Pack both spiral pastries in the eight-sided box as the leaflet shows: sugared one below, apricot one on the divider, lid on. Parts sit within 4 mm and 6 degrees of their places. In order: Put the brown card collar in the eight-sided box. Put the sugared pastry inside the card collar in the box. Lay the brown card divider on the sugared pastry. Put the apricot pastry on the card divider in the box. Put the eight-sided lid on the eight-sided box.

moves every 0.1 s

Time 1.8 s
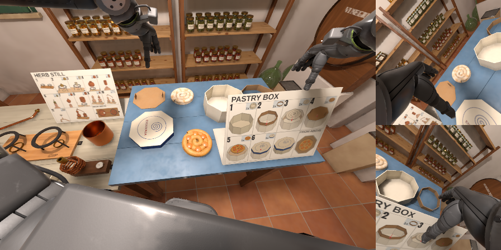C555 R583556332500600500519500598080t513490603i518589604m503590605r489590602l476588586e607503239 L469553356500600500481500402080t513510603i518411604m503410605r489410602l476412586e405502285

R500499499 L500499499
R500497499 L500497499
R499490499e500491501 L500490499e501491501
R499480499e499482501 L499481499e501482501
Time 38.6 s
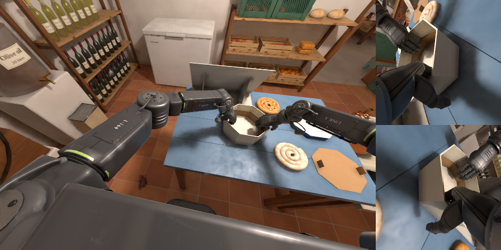C555 R600639341529594518406524525044t513507604i517563605m504564603r489572602l477572592e614559263 L549639352482594528404477514044t513493605i517437605m504436603r490427602l477426592e470572313

R497457500i501508501m499508502l500501500 L499457499i501491501m500493502
R498454499500499499500i501506500l500501500 L498454500501503500500m500495501
R493457498502492495500l500502500 L495457503506515503500i500497500
R488464496505484490500 L492462507513530505500
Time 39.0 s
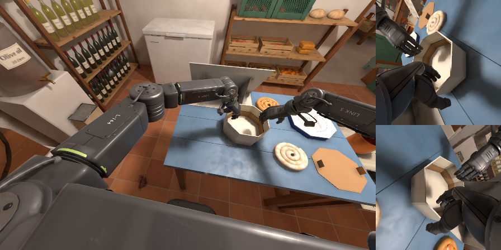C555 R600624341530593520406525523052t512507604i518571605m503572605r489572602l477574592e617552260 L549624353482593531405476518052t513493605i518428606m504428605r489427602l477426592e467566316

R482474495508475485500e501481497 L489471511520544508500
R479482494509470482500e500484499 L487479514524553509500
R477487494508467480500 L487485515526558510500
R476489494508466480500 L489486514526560510500
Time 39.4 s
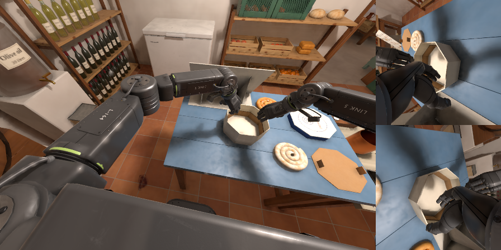C555 R594616340538583540410543496052t512507604i518572605m503572605r489572602l477574592e617547259 L546615358501580560431457559053t513493605i518428605m504428605r489427602l477426592e464561318

R475489494507466480500 L491486512526561510500
R474488493506466480500 L493485511526562510500
R473487493505466480500 L495485509526562509500
R472486493503465480500 L496485507525562509500
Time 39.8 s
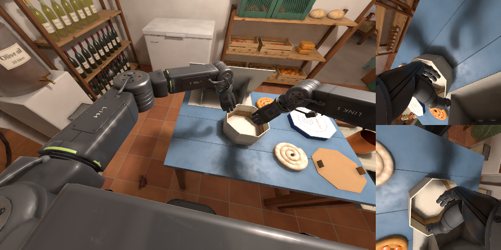C555 R585612339536570562431564466052t512507604i518572605m503572605r489572602l477574592e616544260 L545610363542562566489431571053t513493605i518428605m504428605r489427602l477426592e460559319

R472486493502465480500 L496485504525561508500e491492502
R471487493501465480500 L496486502525561508500e492492502
R470487492500465480500 L496486499525562508500e493491502
R469487491499465480500e486483516 L495486497524562508500
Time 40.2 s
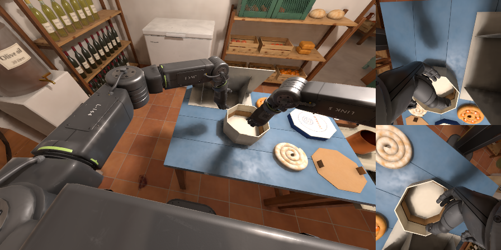C555 R575607337522562575468578446052t512507604i518572605m503572605r489572602l477574592e614539263 L545605363577551538539415536053t513493605i518428605m504428605r489427602l477426592e456556319

R468486491498465481500e484482517 L493487495524563507500
R467486490497465481500e482482518 L492488493523563507500
R466487490496465481500e481483518 L490489492523563506500
R466487489495465481500e480483518 L488490491522563506500
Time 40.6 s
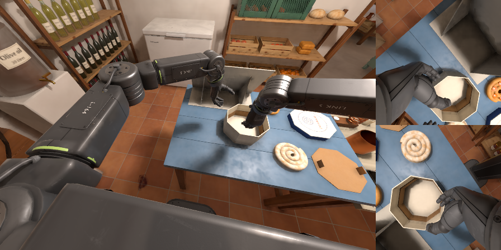C555 R563602335503561579512578439052t512507604i518572605m503572605r489572602l477574592e608533269 L543601360583555490551418475053t513493605i518428605m504428605r489427602l477426592e453554320

R468488488494466482500e478483518 L486491490521561505500
R469489488494469483500e475478517 L486492490520557505500
R474491490495474486500e475476514 L487494491517547504500e496492500
R481493492496481489500e479480510 L490495493513536503500e499491500
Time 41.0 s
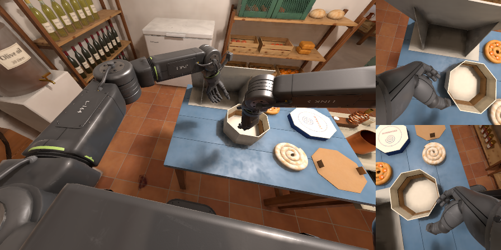C555 R552599331487568573550568446052t512507604i518572605m503572605r489572602l477574592e601526274 L538599356559566454522432430053t513493605i518428605m504428605r489427602l477426592e451553320

R489495495497489494500 L493496496507521502500
L497498497503510501500
hold
hold
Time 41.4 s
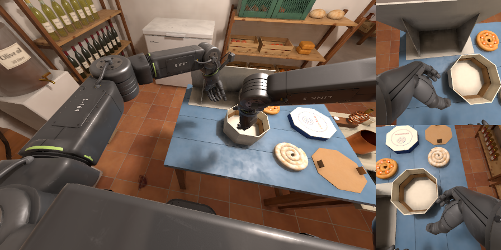C555 R550598330484570569559563449052t512507604i518572605m503572605r489572602l477574592e598522275 L536598355549570448509437423053t513493605i518428605m504428605r489427602l477426592e451551320

hold
L499499499
Lt503498500i500497500
Lt519491500i503483497m500490501r500496500
Lt539468492i506468490m500469498r498483499l497494498
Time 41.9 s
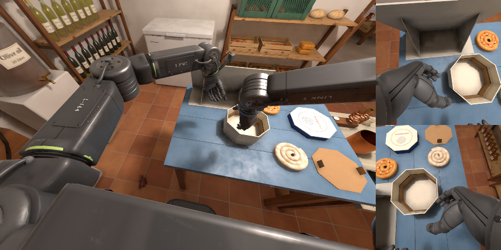C555 R550598330484570569558563449052t512507604i518572605m503572605r489572602l477574592e598522275 L536598355549570448509437423055t519491605i518422605m504425606r489427602l477426592e451551320

Lt541448477i510458477m501454488r495466492l490483491
Lt522443469i508469478m501454476r493461484l486477484
Lt506462475i505483484m501474482r494469480l487480483
Lt498482487i502494492m500488488r496483484l492489488
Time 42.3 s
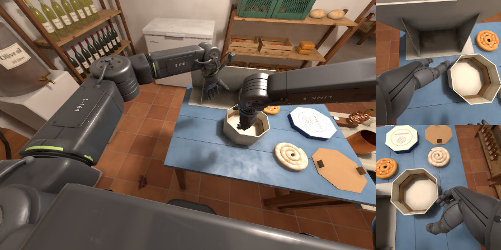C555 R550598330484570569558563449052t512507604i518572605m503572605r489572602l477574592e598522275 L536598355549570448509437423044t560432577i528380582m505372587r482383587l463403577e451551320

Lt497495497l496493491
Lt499498499r499497496
Rt503501500i500503500m500501500
Rt522513500i503517497m500510501r500504501
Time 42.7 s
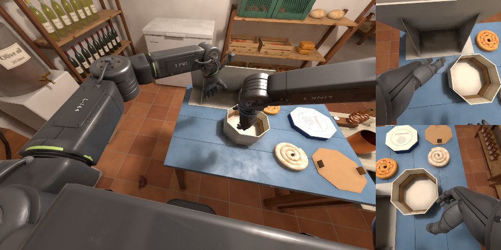C555 R550598330484570569558563449053t513507605i518573605m503572605r489572602l477574592e598522275 L536598355549570448509437423040t558427573i529380581m504369584r481376578l459396569e451551320

Rt541535490i506533489m500531498r498517499l496506498
Rt540554475i509539481m501548486r495534492l490517491
Rt521552471i508530480m502542481r493539483l486522485
Rt505535477i505516485m501526481r494531480l487519484
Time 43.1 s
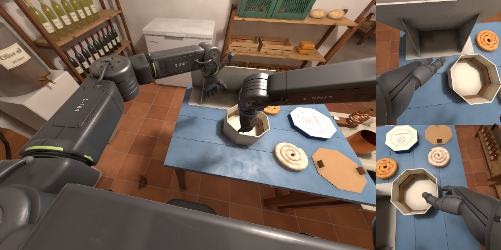C555 R550598330484570569558563449048t560557584i527615588m504620595r484607595l467590584e598522275 L536598355549570448509437423039t558426573i529380581m504369584r480376578l459396568e451551320

Rt499517488i502508491m501512487r496517484l491514485
Rt498506496r498508491
Rt498502499
B500497499
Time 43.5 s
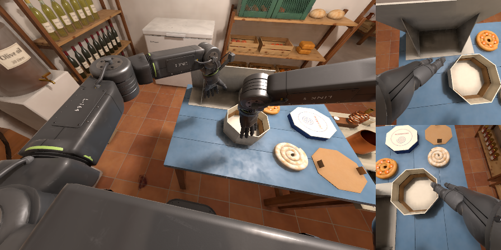C555 R550598330484570569558563449041t559573573i528621580m505632582r481623580l459604569e598522275 L536598355549570448509437423039t558426573i529380581m504369584r480376578l459396568e451551320

B499489496
B497478492
B495467487
B494458483
